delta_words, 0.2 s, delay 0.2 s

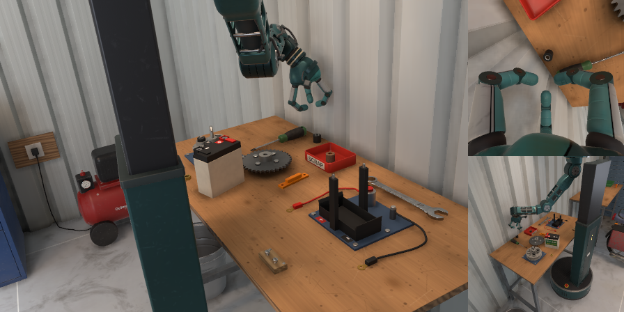R 195 449 1305, 19 97 15, -83 8 55, 29, tips 0 -23 136, 20 11 136, -20 11 136. Base. Camera 573, -4 41 91, 99 11 0

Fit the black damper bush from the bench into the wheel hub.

R down 38 close 1i499500500m500500500 B500500500
